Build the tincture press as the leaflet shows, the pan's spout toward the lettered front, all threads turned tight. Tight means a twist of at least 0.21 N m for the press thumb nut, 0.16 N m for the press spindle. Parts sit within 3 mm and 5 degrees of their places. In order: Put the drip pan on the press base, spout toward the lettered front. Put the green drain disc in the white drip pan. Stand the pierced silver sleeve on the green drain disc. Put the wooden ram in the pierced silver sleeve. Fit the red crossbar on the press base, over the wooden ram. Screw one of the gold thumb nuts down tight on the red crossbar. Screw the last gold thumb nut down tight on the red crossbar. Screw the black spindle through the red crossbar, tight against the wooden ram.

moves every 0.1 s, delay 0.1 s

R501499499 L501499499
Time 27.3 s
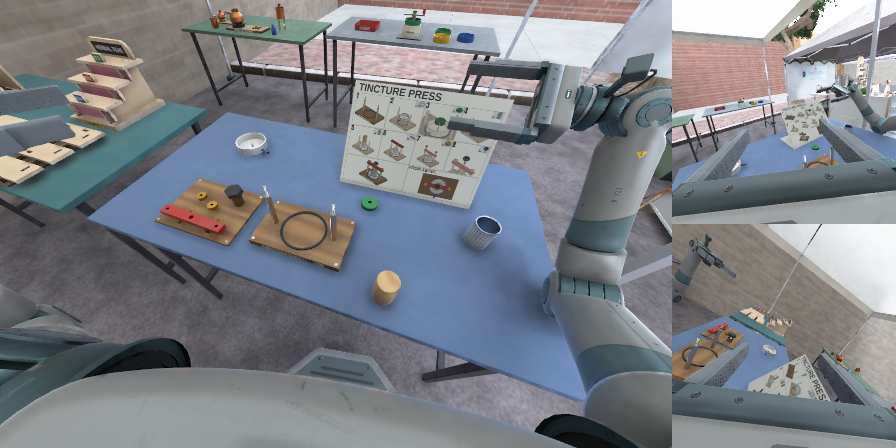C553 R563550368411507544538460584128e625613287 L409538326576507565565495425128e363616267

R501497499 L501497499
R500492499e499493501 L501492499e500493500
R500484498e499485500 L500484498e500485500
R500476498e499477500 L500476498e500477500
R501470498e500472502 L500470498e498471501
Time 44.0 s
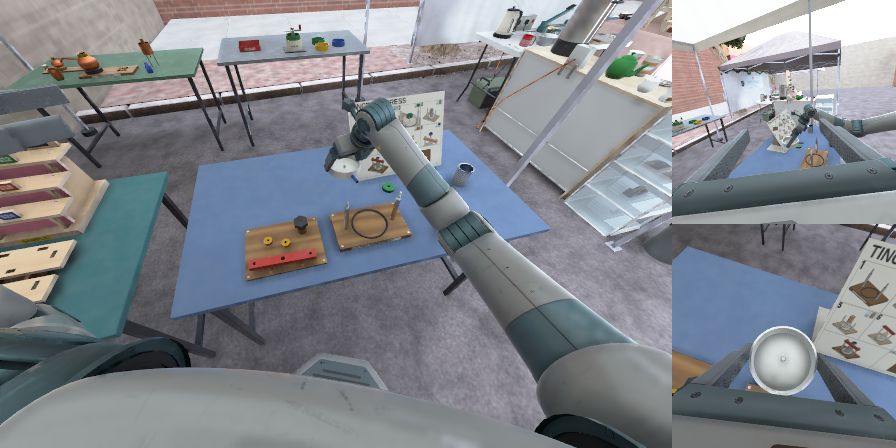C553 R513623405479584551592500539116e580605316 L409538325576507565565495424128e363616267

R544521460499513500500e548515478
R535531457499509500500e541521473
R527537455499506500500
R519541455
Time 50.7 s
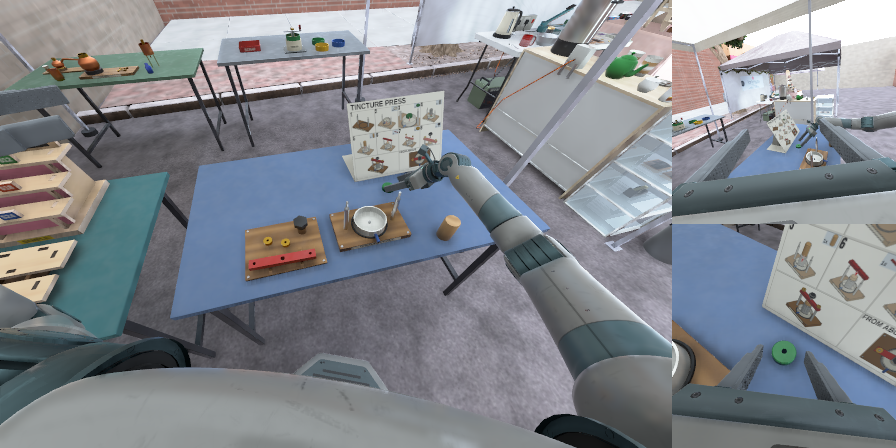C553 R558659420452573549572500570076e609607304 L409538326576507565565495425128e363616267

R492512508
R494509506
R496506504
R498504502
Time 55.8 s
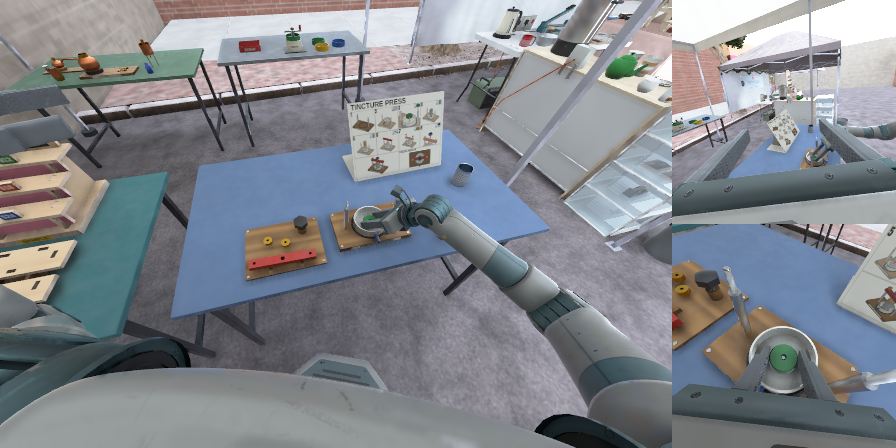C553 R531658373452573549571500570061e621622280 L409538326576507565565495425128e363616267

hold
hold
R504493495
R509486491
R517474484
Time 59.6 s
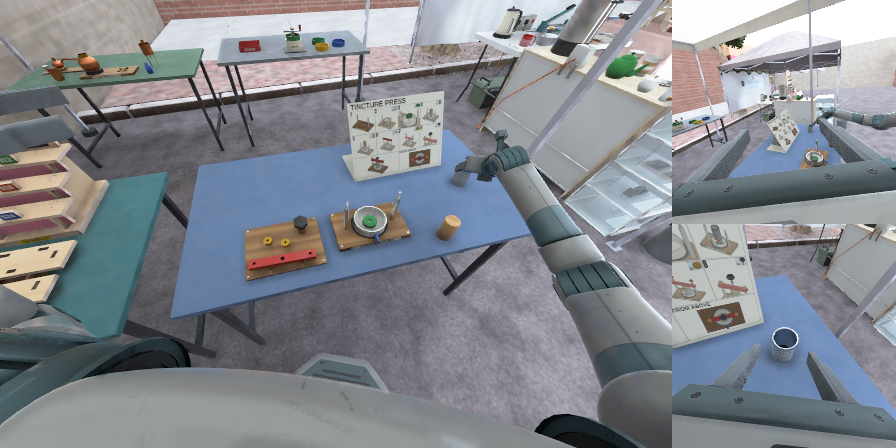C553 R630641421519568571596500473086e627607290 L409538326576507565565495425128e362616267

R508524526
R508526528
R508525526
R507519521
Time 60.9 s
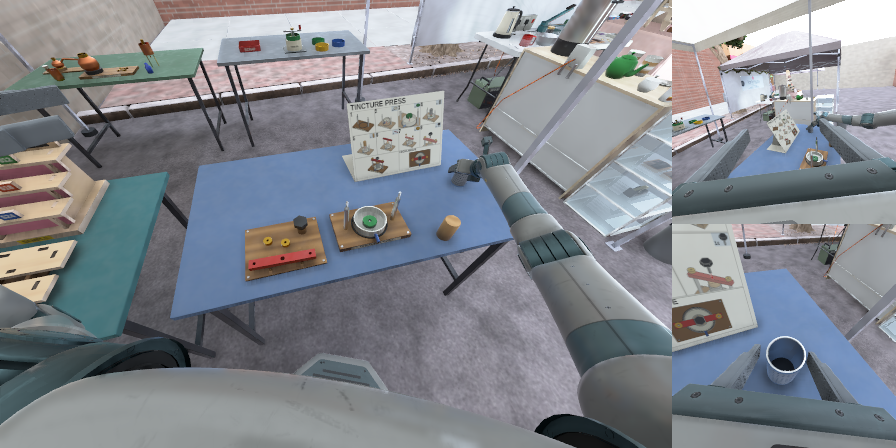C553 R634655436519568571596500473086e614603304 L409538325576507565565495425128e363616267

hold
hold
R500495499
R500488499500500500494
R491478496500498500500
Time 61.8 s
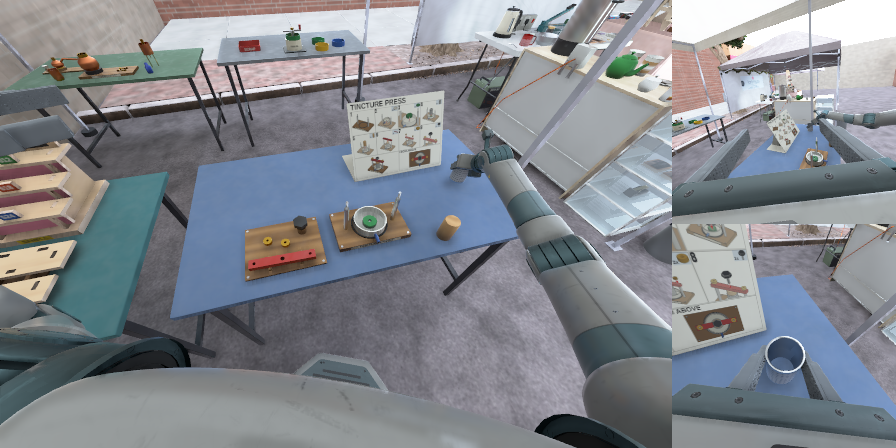C553 R625645433514568572598499481059e620604298 L409538325576507565565495425128e362616267

R436478475500482501500
R434481474500481501500
R434482474500481501500
R433483473500481501500
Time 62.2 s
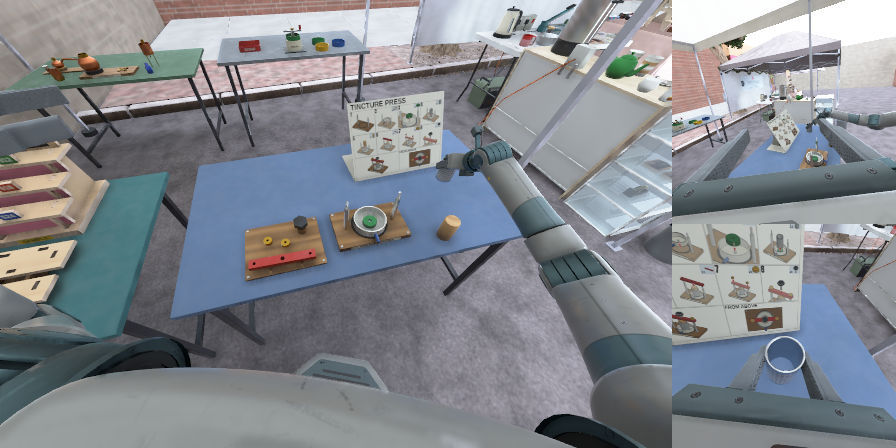C553 R603638424499568573600500502059e624607293 L409538325576507565565495424128e363616267

R433484473500482500500
R433484473501481500500
R434484473500481501500
R434483472500481501500
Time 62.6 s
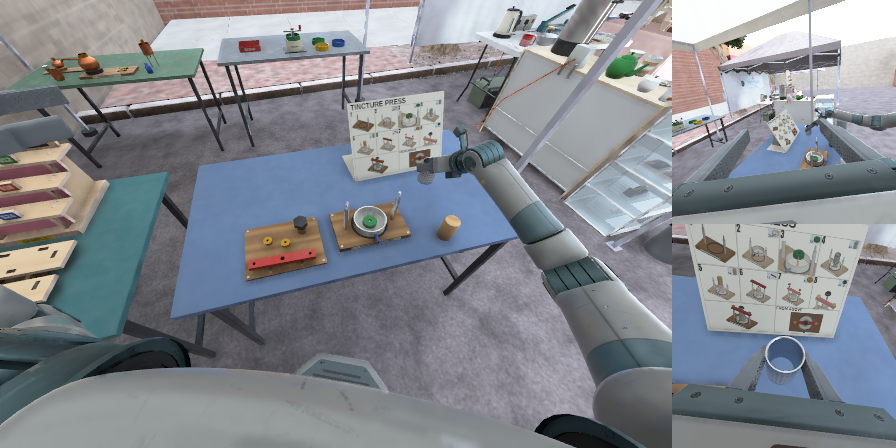C553 R580633415483568571597499524059e625608291 L409538326576507565565495425128e363616267

R434484472500481501500
R434484471500481500500
R434486470500481500500
R436489466500482501500
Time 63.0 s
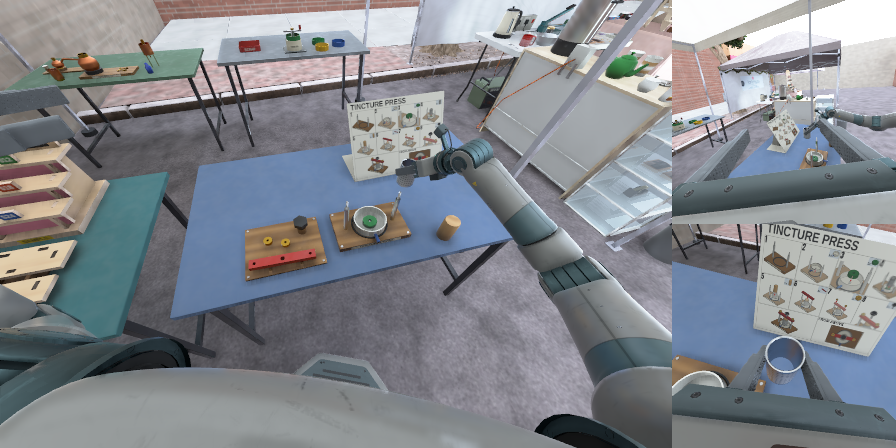C553 R557628405467568565589500545059e623608293 L409538326576507565565495425128e363616267

R438494462500482501500
R445502456500483501500
R452512451500485500500
R465520450500488501500
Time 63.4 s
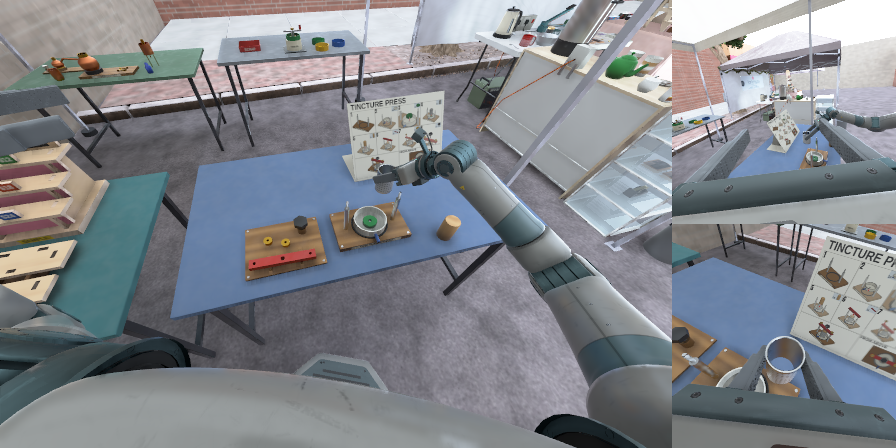C553 R536627392454568557578500562059e620611293 L409538326576507565565495425128e363616267

R479527452500491501500
R492527462
R499523474
R501516486500499500500
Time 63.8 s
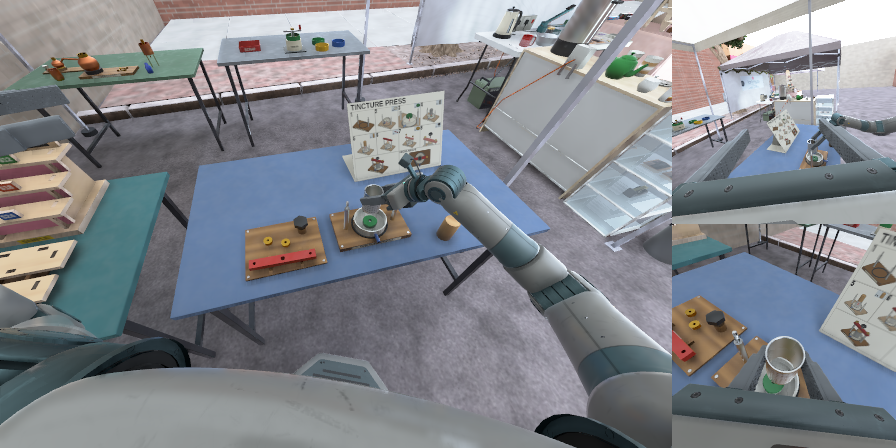C553 R529636376449568553572500570059e622618284 L409538326576507565565495424128e363616267

R501510494
R501506498
hold
hold
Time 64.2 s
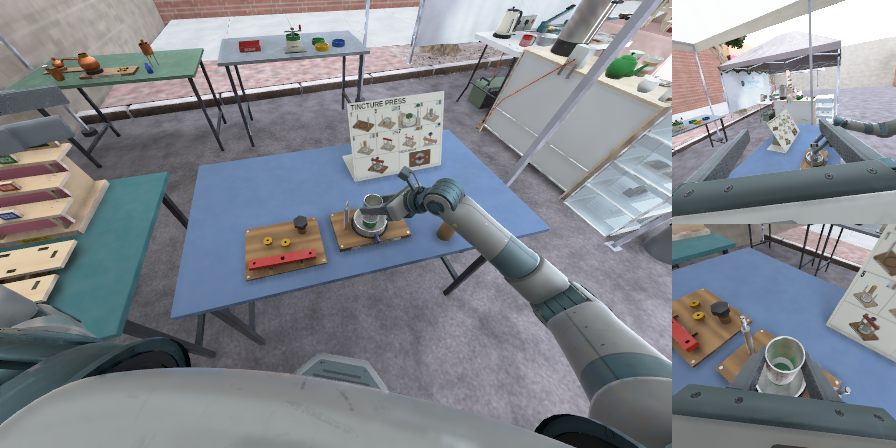C553 R529641374448568552571500570059e623619283 L409538326576507565565495425128e363616267

hold
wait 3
R502503498
R502508498
R502514498
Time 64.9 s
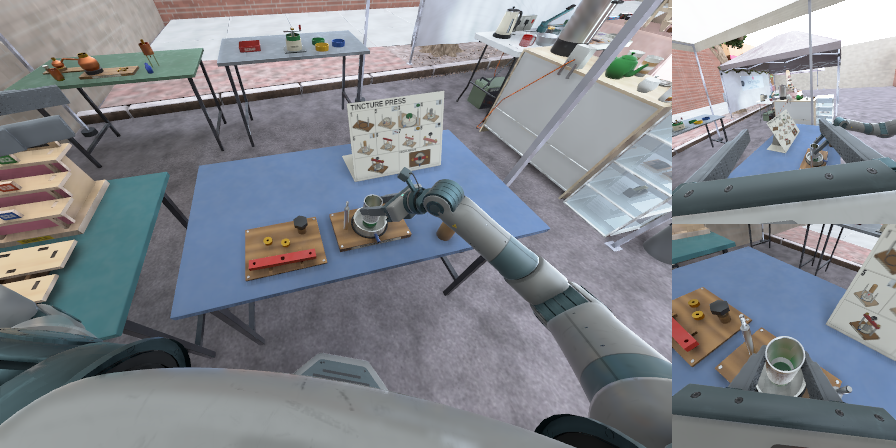C553 R529642374448568552571500570059e623620282 L409538326576507565565495425128e363616267

R502516499e500504495
R501515499e500504496
R501512499e500503497
R501508499
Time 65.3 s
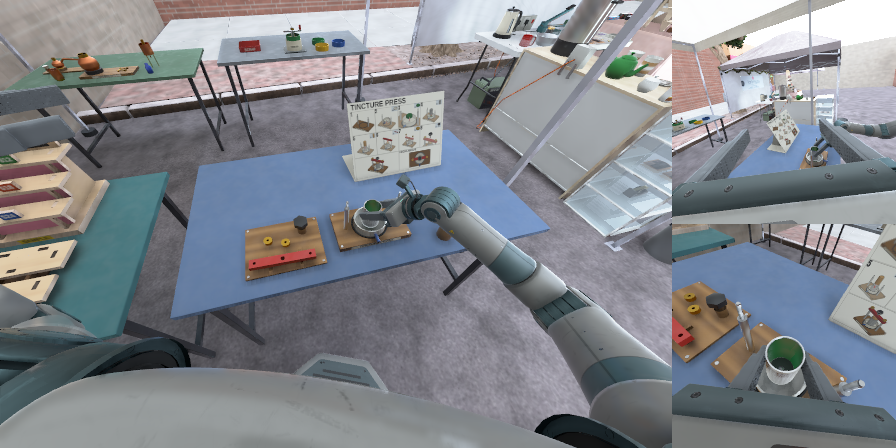C553 R530648374448568552571500570059e623621280 L409538326576507565565495425128e363616267

R501505499
hold
hold
hold
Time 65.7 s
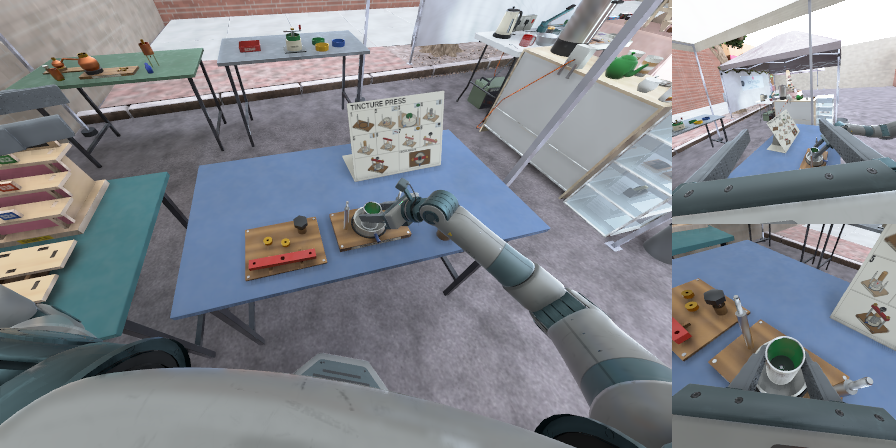C553 R530649374448568552571500570059e623622280 L409538326576507565565495425128e363616267

R501499499500500500512
hold
hold
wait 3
R500492499 L508501502500501501460
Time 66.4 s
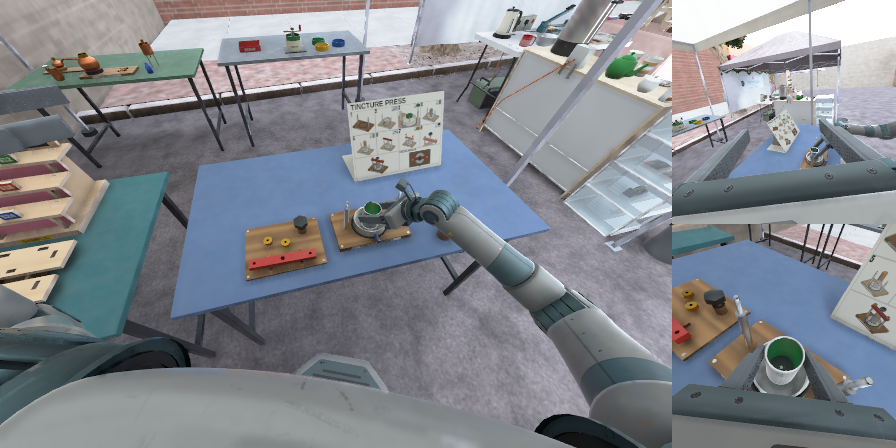C553 R530649374448568552571500570071e623622280 L409538326576507565565495425128e363616267

R500483499 L517505507499502503460
R501471499 L532510516498504505468
R501462499 L544514523497505507500
R504455501500501500500 L553517527497506508500
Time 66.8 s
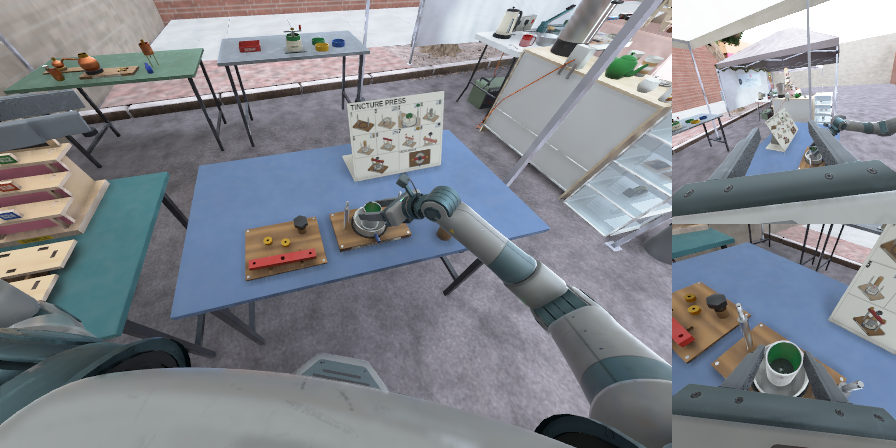C552 R530643374449568552571500570071e623619283 L416540330577511562563496423078e362614269

R507451503499503499500 L556519529496506509500
R513453507499505499500 L558520529496506510500
R518455510498506498500 L558520528496507510500
R523453513498505499500 L559520525497507510500
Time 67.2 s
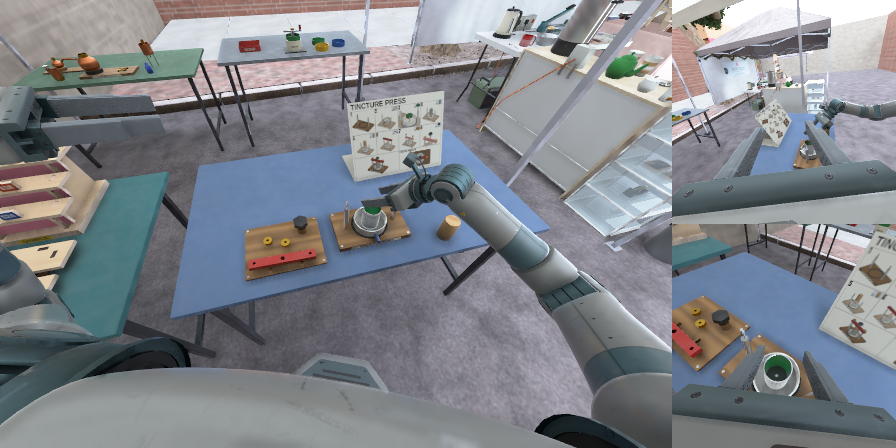C553 R532627376451569554574500567071e625611289 L435547341580523556557498418078e358606275

R526448515499504499500 L560520523497507509500e495466532
R526445515 L562520519496506509500e501466540
R526444515 L563520516496506509500e511471549
R525443515 L563520511496507510500e521477556
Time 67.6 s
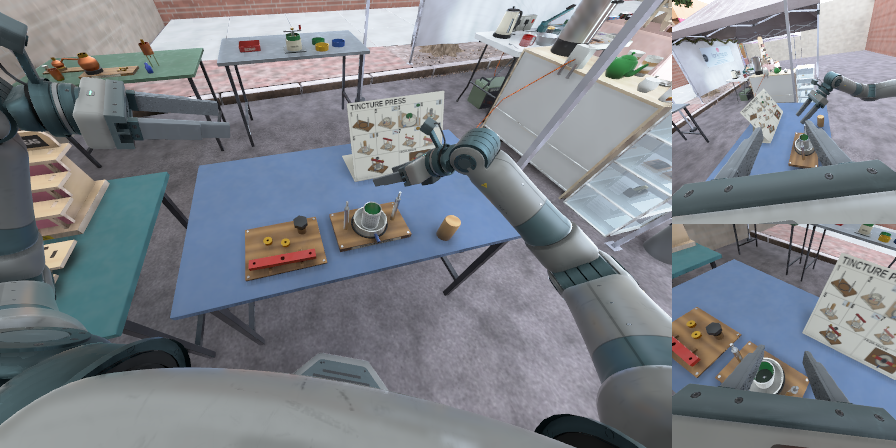C553 R541609381455570555577500564071e628600295 L456555349581535547550500413078e358595288

R525442515 L564520508496507510500e534488562
R525442515 L565519503496507510500e546494565
R525443514 L566519499496507509500
R525443514 L566518494497507509500
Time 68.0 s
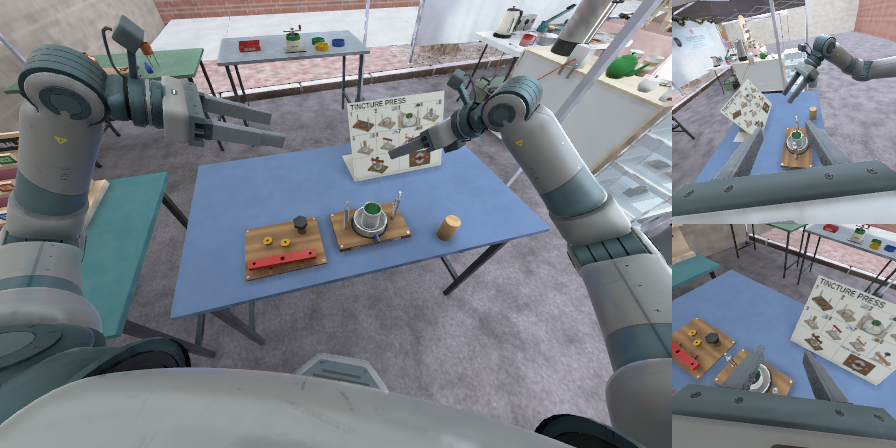C553 R549589387455570555577500564071e630587300 L478562352580547538542501409078e371591309

R524443514 L565519491497507509500
R523446513 L564519489497506509500
R520452511 L563521488496506509500
R515464508 L563524489497505508500
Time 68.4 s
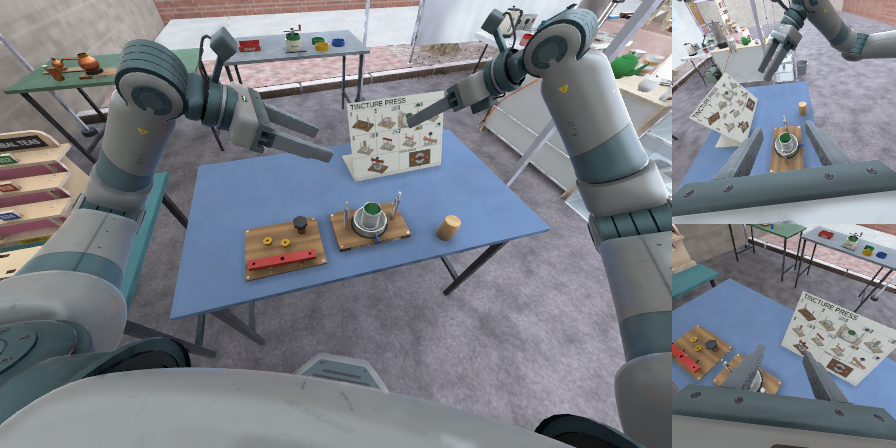C553 R557570392455570555577500564071e630574304 L501570350577557529535502406078e392591327

R510476505 L562526491497505507500
R505487502 L560529494498505506500
L558531497498504505500
L556534499498503504500
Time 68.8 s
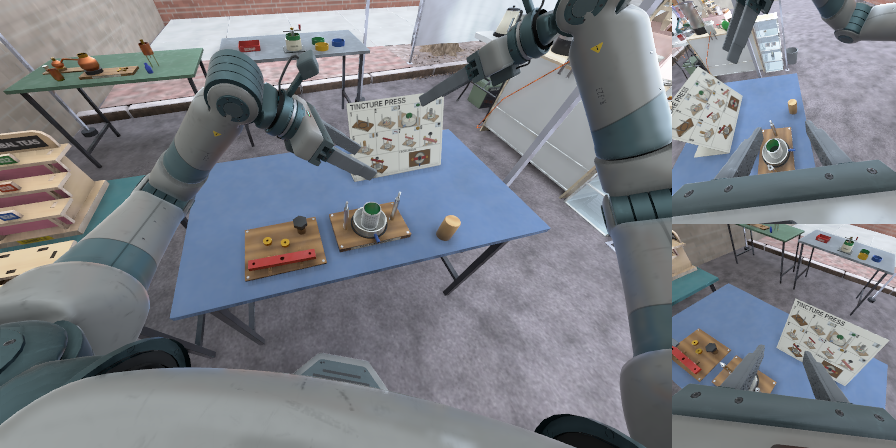C553 R561562394455570555577500564071e630569306 L523579348573564522528501404078e413593336

L555537501499502503500
L553539503499502502500
R499499499 L551541506500501502500
L549542508
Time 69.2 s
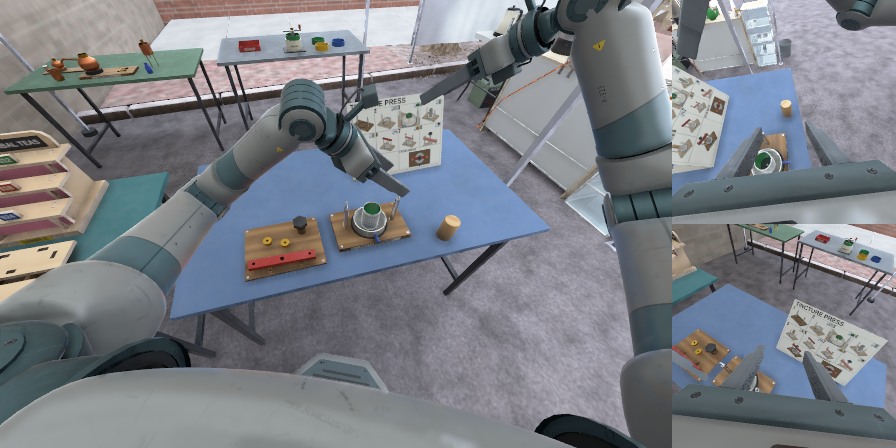C553 R561562394455570555577500564071e630569306 L542593349571568519525500403078e429599336

L548544509500500500500
L547545511
L546546511
L546545512
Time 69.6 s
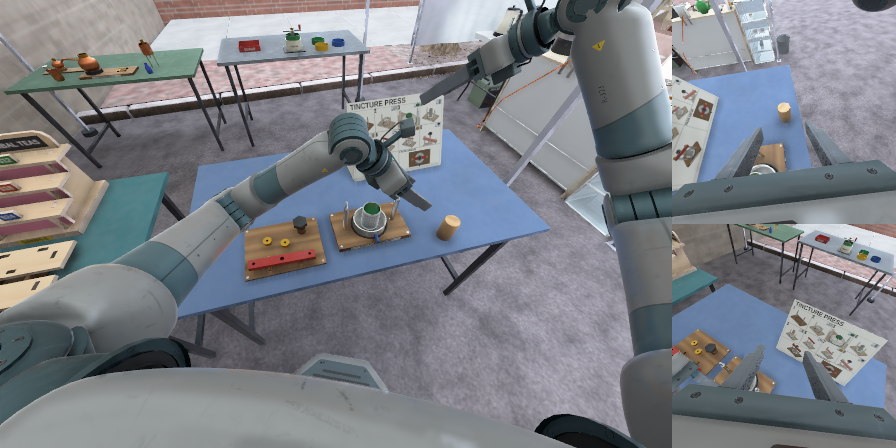C553 R561562395455570555577500564071e630569306 L560608352571569518525500403078e442607333

L546545512
L546545513
L545545512
L541540511
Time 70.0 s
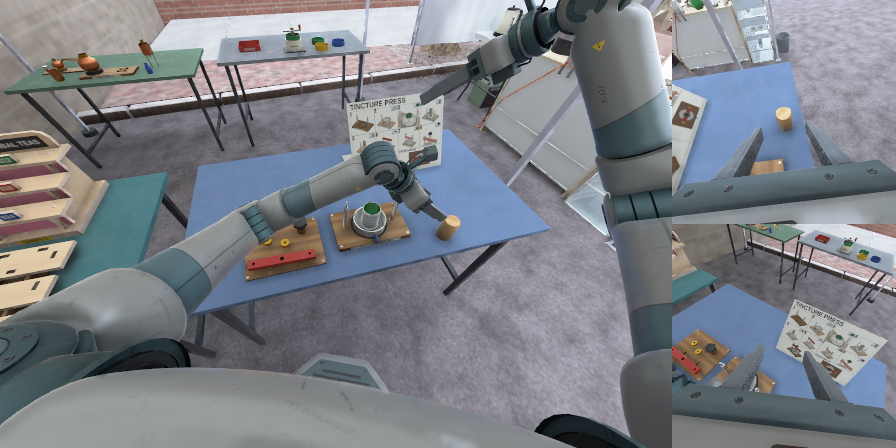C553 R561562395455570555577500564071e630569306 L577625356571569518525500403078e454613329

L534535509
L525526508
L516518505
L509509504
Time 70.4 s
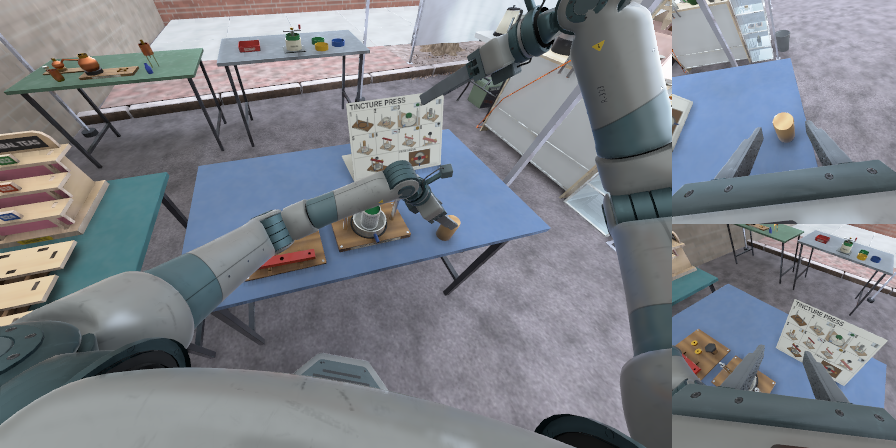C553 R561562395455570555577500564071e629569306 L589637360571568518525500403078e463615326

L504505502
L502502501
hold
hold
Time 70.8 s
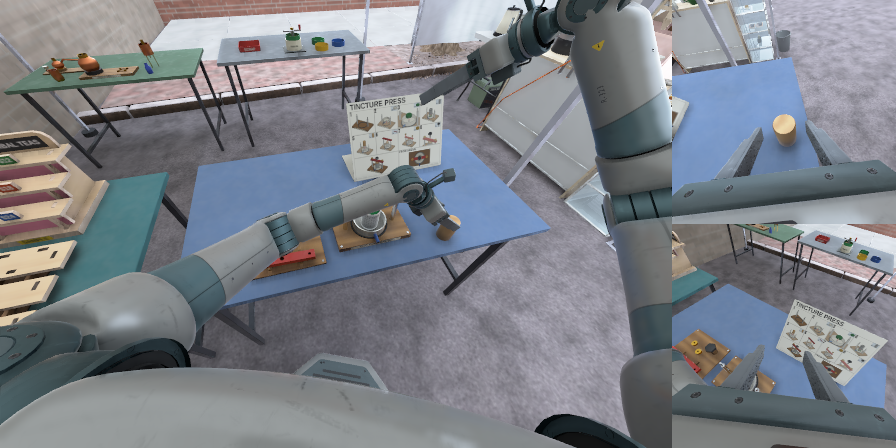C553 R561562395455570555577500564071e629569306 L591639360571568518525500403078e464615325

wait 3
R498499499 L498498499
R497498499 L498497499
hold
R497498499 L498498499
hold
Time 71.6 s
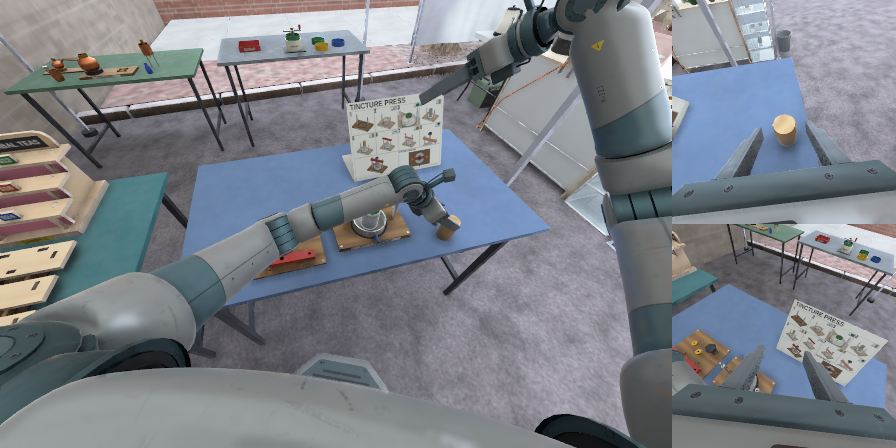C553 R560562395455570555577500564071e629569306 L591639361571568518525500403078e464615326

hold
hold
L504503500
L509508501
L515515502
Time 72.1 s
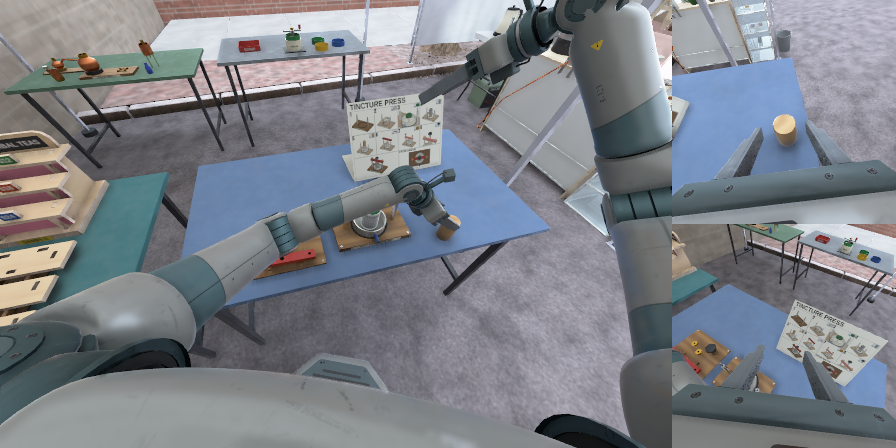C553 R560562395455570555577500564071e629569306 L592640361571568518525500403078e465615325

L517518503
L515516503
L512511502
L507506502
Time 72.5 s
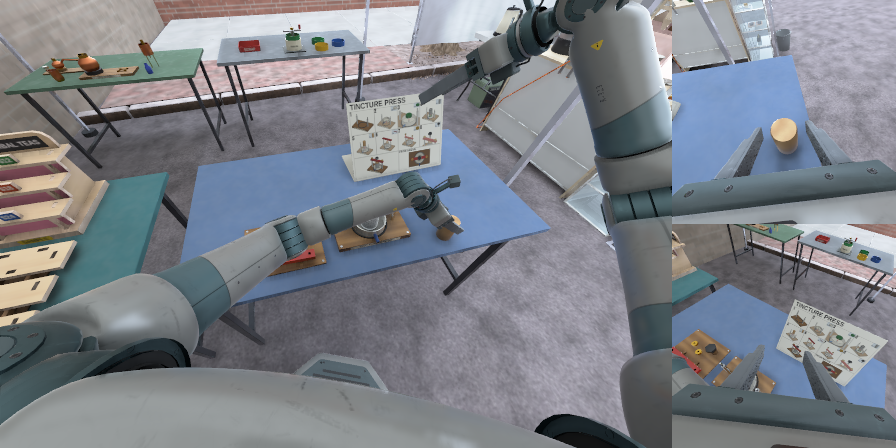C553 R560562395455570555577500564071e629569306 L597646362571568518525500403078e470616323

L504503500
L501501500
hold
hold
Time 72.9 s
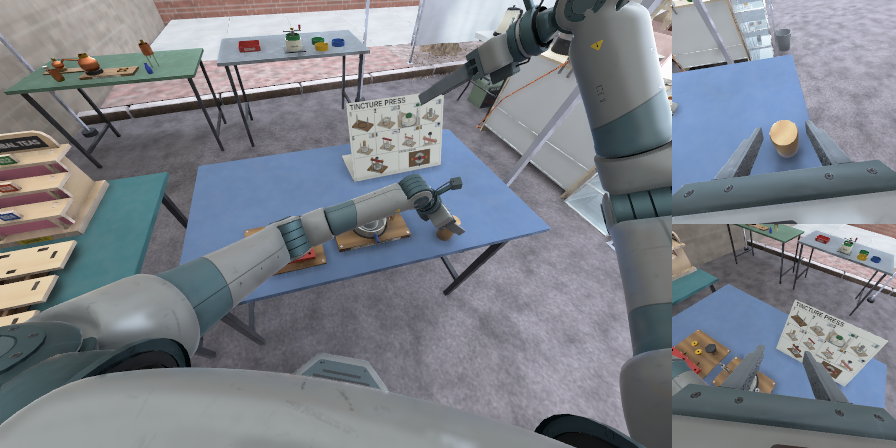C553 R560562395455570555577500564071e629569306 L599647363571568518525500403078e472616323

hold
L499499499500500500468
hold
hold
hold
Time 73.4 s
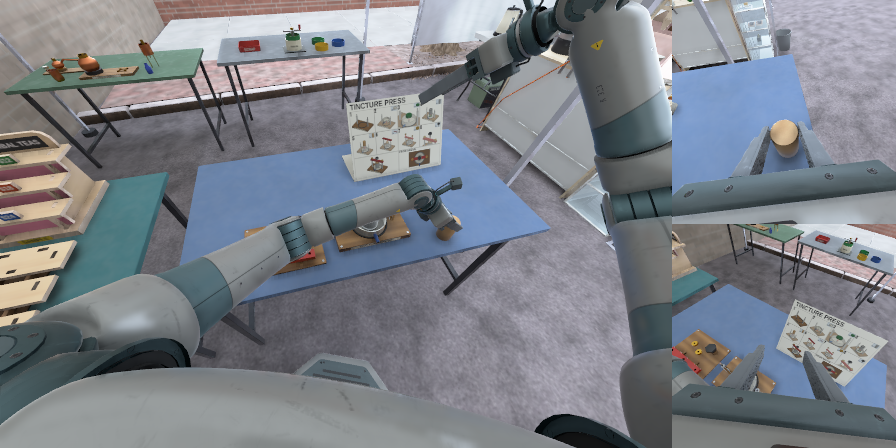C553 R560562395455570555577500564071e629569306 L599647363571568518525500403051e472616323

L499495499
L499487499500500500494
L493477496
L482467491500498500500
L468463485500497500500
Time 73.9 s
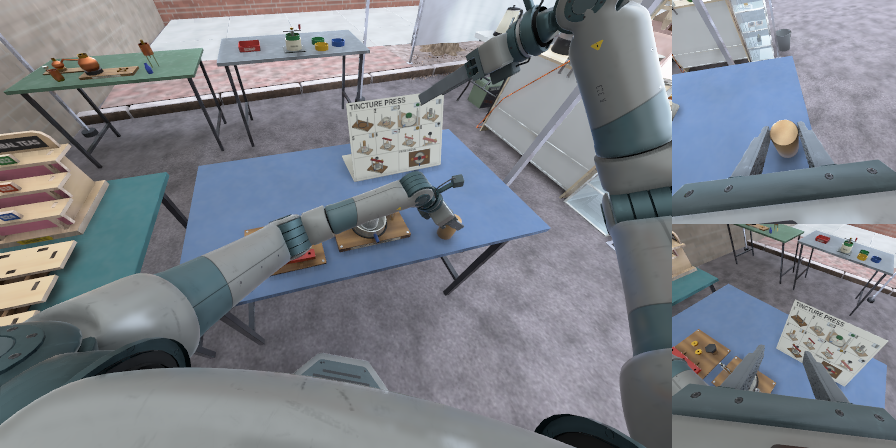C553 R560562395455570555577500564071e629569306 L598643362571568518525500403050e470614325

L458463479500496500500
L450468477500495500500
L446472476500495500500
L443475480500494500500
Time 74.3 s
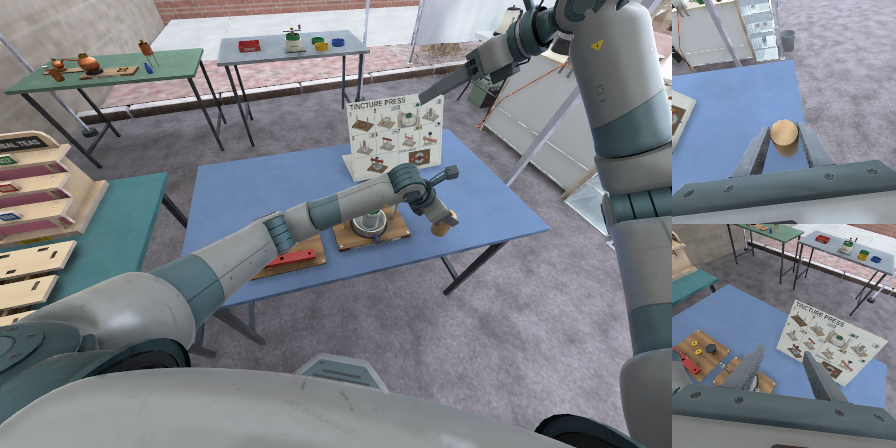C553 R560562395455570555577500564071e629569306 L584631355569568523531500405050e457616326

L442475486500494500500e459506500
L441475496500494500500
L442474507500494500500
L443475518500494500500
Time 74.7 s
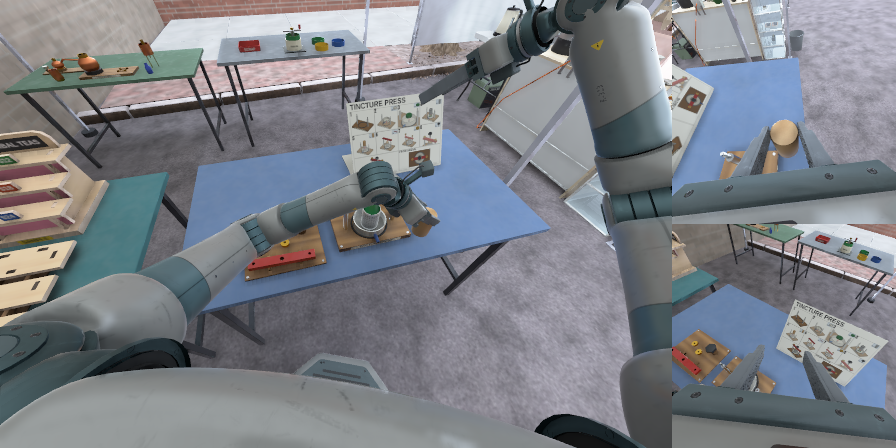C553 R560562395455570555577500564071e629569306 L564622351568568528538501407050e442617327

L447475527500494500500
L449477535500494500500
L452480539500494500500
R499499499 L456488537500495500500
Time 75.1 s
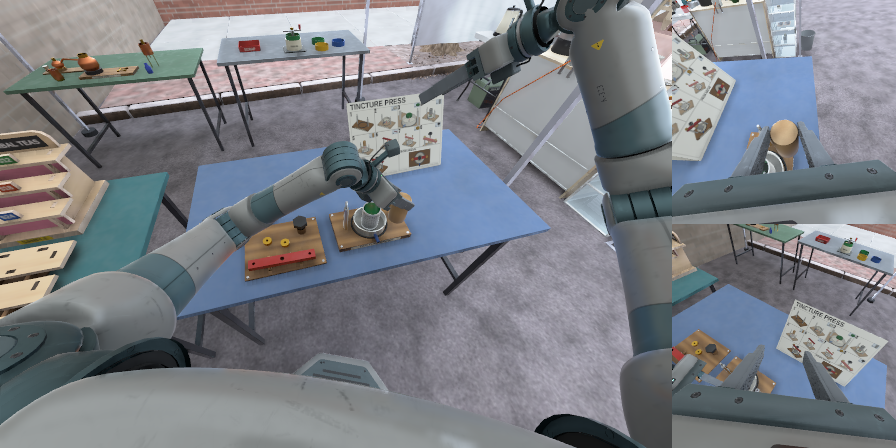C553 R560562395455570555577500564071e629569306 L545614361565568533544500410050e428612329

L464497531500495500500
L474506521
L486512511
L493513504
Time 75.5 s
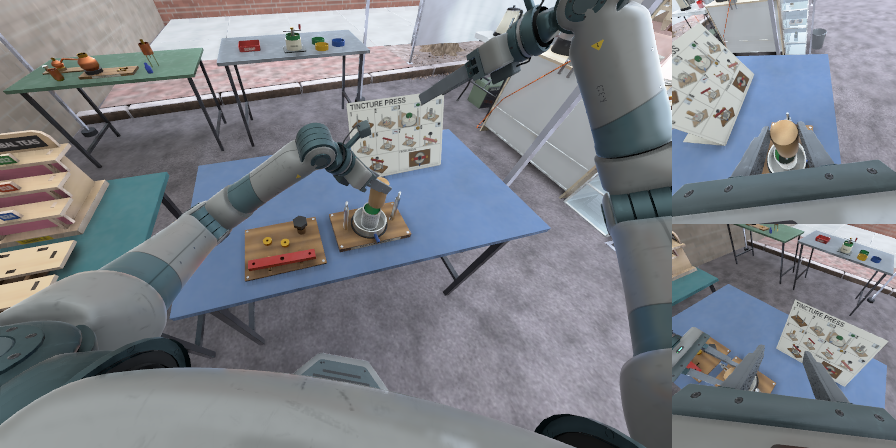C553 R560562395455570555577500564071e630569306 L534614371564568536549500413050e420611328

L498511500
L499506499
hold
hold
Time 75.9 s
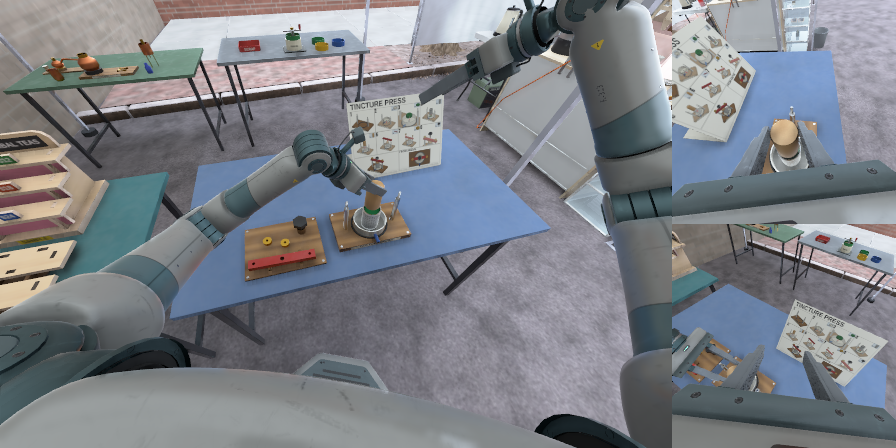C553 R560562395455570555577500564071e630569306 L533617372564568536549500413050e419612326

L500499499
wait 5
L500499499
hold
hold
hold
hold
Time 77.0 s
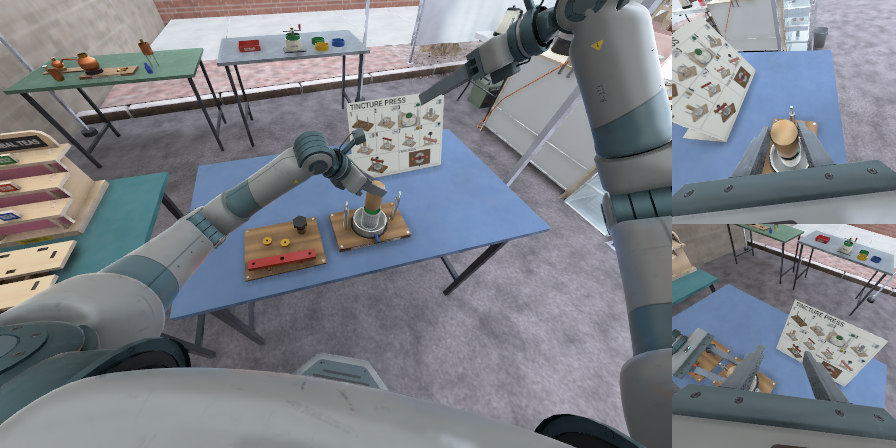C553 R560562395455570555577500564071e629569306 L533618372564568536549500413050e419612326

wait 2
L499506498
L498513497
L498523497
L499528498
L499532499
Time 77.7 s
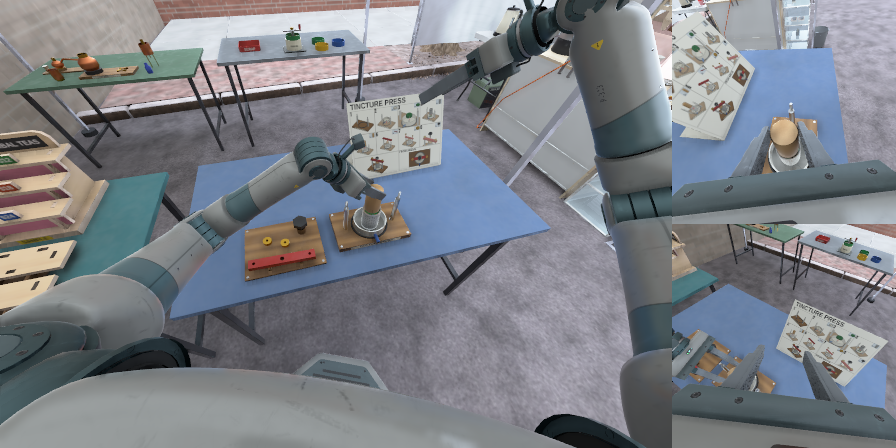C553 R560562395455570555577500564071e629569306 L533623372564568536549500413051e418616323

L499532499
L499527499
L499521499
L499513499
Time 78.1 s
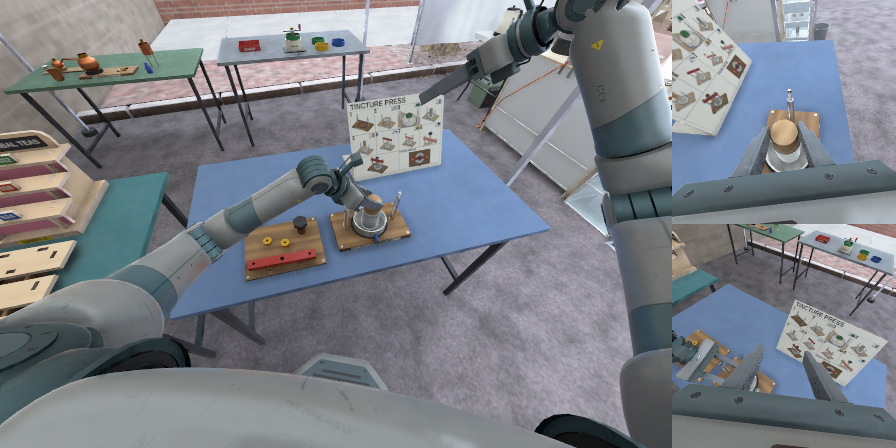C553 R560562395455570555577500564071e630569306 L533634372564568536549500413050e417621319

L499508499
L499503499
hold
hold
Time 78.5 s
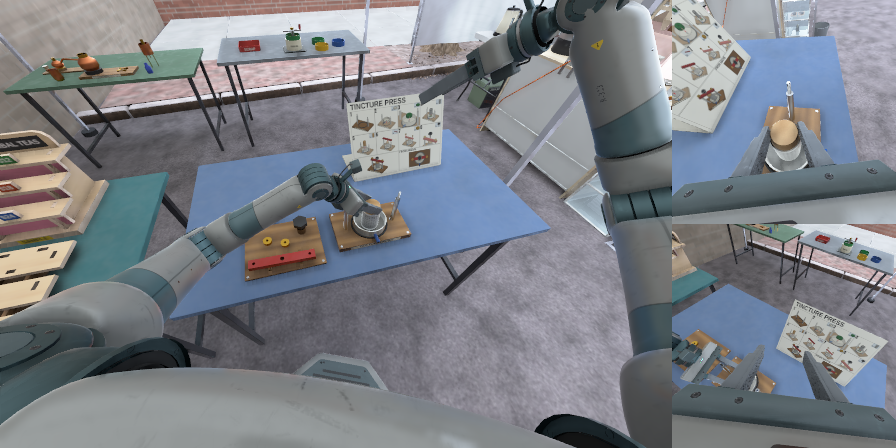C553 R560562395455570555577500564071e630569306 L533637372564568536549500413050e416622318

hold
L499499499500500500513
hold
hold
hold
